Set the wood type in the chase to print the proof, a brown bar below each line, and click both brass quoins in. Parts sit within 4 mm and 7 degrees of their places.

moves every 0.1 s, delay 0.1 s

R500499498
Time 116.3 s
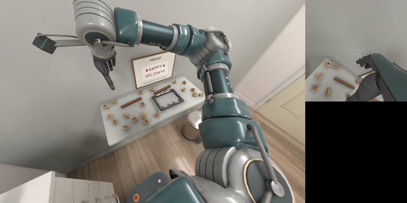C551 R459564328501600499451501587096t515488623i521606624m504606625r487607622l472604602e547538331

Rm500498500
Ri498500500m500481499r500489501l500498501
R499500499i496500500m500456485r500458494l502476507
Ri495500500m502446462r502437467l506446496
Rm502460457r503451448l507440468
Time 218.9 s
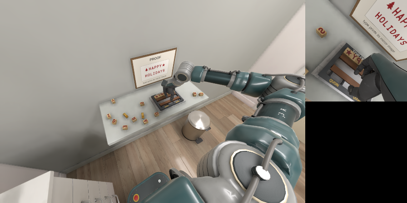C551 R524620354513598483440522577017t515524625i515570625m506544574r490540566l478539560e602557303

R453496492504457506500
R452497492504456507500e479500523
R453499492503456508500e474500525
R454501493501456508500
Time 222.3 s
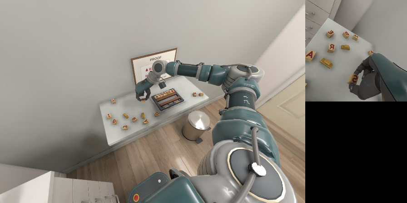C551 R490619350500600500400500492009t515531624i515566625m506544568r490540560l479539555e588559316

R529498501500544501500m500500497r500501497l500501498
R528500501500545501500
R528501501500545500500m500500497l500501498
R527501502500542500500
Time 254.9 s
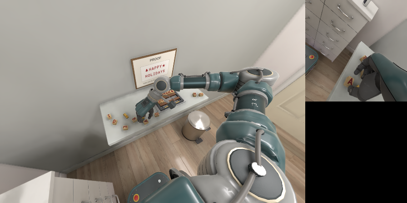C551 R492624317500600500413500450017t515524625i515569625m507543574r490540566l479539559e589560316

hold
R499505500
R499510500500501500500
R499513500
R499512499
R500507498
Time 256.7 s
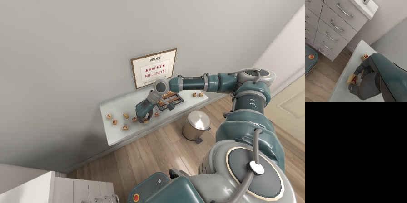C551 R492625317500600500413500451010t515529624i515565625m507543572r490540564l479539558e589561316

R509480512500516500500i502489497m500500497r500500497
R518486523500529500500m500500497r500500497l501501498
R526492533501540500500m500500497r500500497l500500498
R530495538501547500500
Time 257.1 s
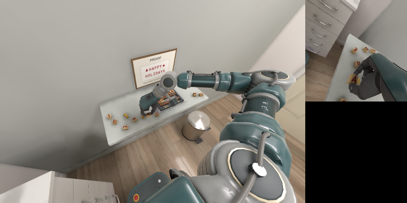C551 R499619327500600500401500488010t515530624i516565625m507544568r490540561l479540555e599558307

R531497540500549500500m500500497r500500497l500500498
R530499540500549500500
R530501540501549500500m500500497r500501498l500501498
R528503538501547500500
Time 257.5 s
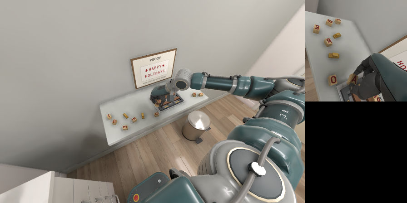C551 R511619345500600499417500556010t515530624i516565625m507544565r490540558l479540553e606557298

R526504534501542500500
R518505525501530499500m500501499r499501499l500501499
R511506514501519499500
R504505505501509499500
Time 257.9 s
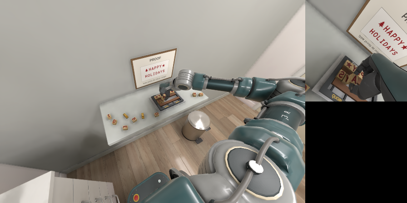C551 R520621356500600500451500587010t515530624i516565625m507544563r490541557l478541552e606558298

Rr500501499
hold
R500499499500500500500
hold
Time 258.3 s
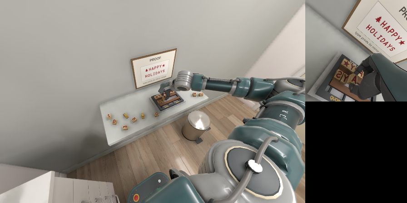C551 R520621356500600500453500588010t515530624i516565625m507545563r490542556l478541551e605558298

hold
hold
R501500499501501499500
R503501499501501498500
R502503499
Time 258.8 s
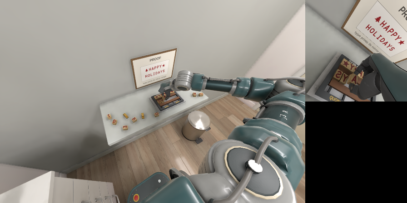C551 R521622357501600501454500589010t515530624i516565625m507545563r490542556l478541551e605558298

R500504499
R499505498
R500505498
R500505499
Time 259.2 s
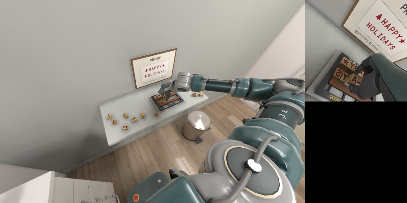C551 R521624357501600501454500589010t515530624i516565625m507545563r490542556l478541551e605558299

R500505499
R499505498
R497503497
R495502497
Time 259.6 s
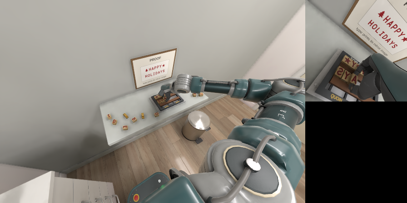C551 R521626357502600501454500589010t515530624i516565625m507545563r490542556l478541551e605558299

R496502498
hold
R500501498
hold
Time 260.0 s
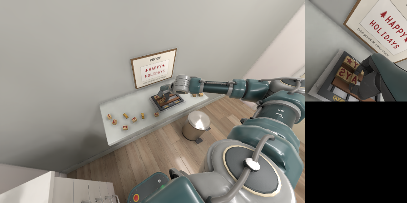C551 R520627356501600501454500589010t515530624i516565625m507545563r490542556l478541551e604559300

hold
Rt501507498i501493498
Rt500502500i500498500
Rt500499500i500501500
Rt500499500i500502500
Rt500498500i500502500
Rt500497500i500503500
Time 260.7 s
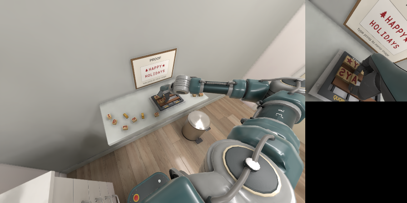C551 R520627356501600501454500589012t515528624i516567625m507545563r490542556l478541551e604559300

Ri500503500
Rt500497500i500503500
R500500499t500497500i500503500
R500498499
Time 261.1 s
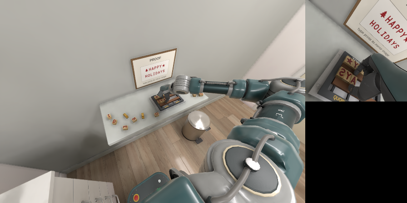C551 R520627356501600501454500589016t515526624i516569625m507545563r490542556l478541551e604559300

R500495499
R499492498m500500502r500499501l500499501
R498490497501499500500i500499500m500499506r500497503l500499504
R495490496501496500500m500498507r500499506l500499503
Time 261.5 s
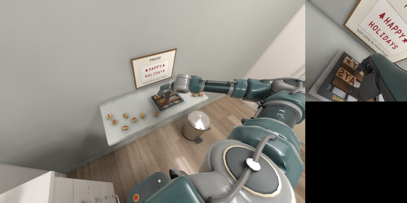C551 R520624356501600501454500589018t514524624i516570625m507544566r490541558l478541553e605558299

R489491494500490500500m499499507r500500505l501499506
R479493488499479500500m499500505r500499503l501499504
R470494483499469500500r500500502l501499504
R461495478500461500500i499500500r500500502
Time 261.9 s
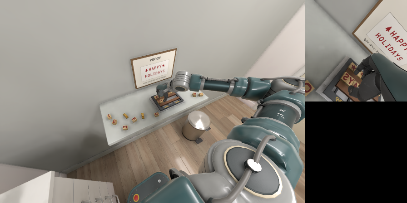C551 R512621352501600501431500572017t514524624i516570625m506543573r490540563l479539558e603558301

R456496476500456500500m500501501r500500502e483497522
R453497474500453500500r500500502e475496528
R453496475500452500500e468498532
R453498473499452500500e461502534
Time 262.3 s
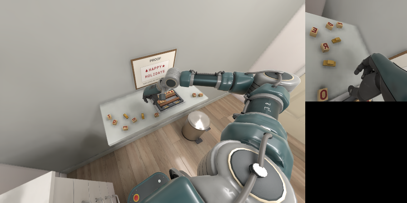C551 R493620342501600502401500514018t514524624i515570625m506544574r490540565l479539560e593558312

R452498473499452500500
R452499473499451500500
R453500473499451500500
R453501473500452500500
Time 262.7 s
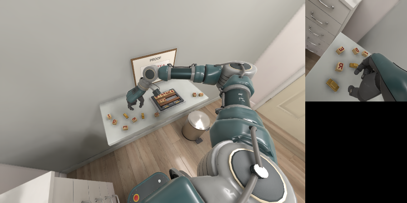C551 R474620331500600500416500446018t514524624i515570625m506544574r490540566l479539560e570561327

R454502474500453500500e426508522
R457503475500456500500e426506515
R461503478500460500500e429504508
R468504481500467500500
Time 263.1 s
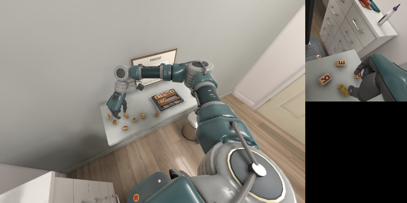C551 R456621320500600500465500406018t514524624i515570625m506544574r490540566l479539560e540564333

R475505486500475500500
R485508491500484500500
R492508494501491500500
R497505497
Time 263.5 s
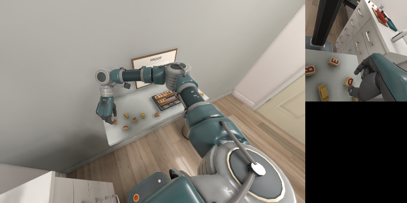C551 R448624316500600500492500400018t514524624i515570625m506544574r490540566l479539560e526566333

R499501498500499500500
hold
hold
hold
R499505500501501500500
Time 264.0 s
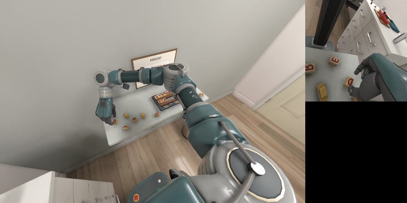C551 R448624316500600500493500400018t514524624i515570625m506544574r490540566l479539560e526566333

R499510500
R500513500500501499500
R500511499
R500507499
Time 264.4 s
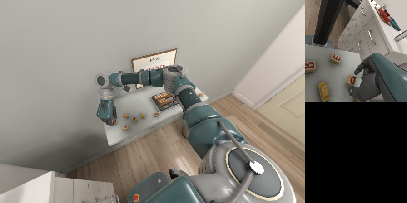C551 R448629317501600500491500400018t514524624i515570625m506544574r490540566l479539560e525568332

hold
hold
hold
R499500499500500501500t500504500i500496500
R499501499
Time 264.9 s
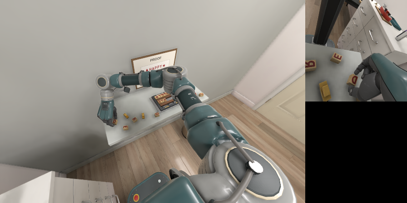C551 R448630317500600500491500400017t515525624i515569625m506544574r490540566l479539560e525569332

Rt500504500i500496500
Rt500504500i500496500
R500496498i500495500
R500492498t500501499i500497499
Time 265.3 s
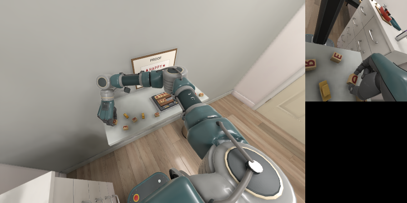C551 R448630317500600500491500400012t515528624i515566626m506544574r490540566l479539560e525569332

R500487499t501506498i501494498m500500498r500501499l500500498e501492501
R501484499t502511497i502490497m500500497r500500497e500488502
R504481500500504500500m500500497l501500497e508490502
R509480503500509500500t501511498m500500497r500500497e516491503
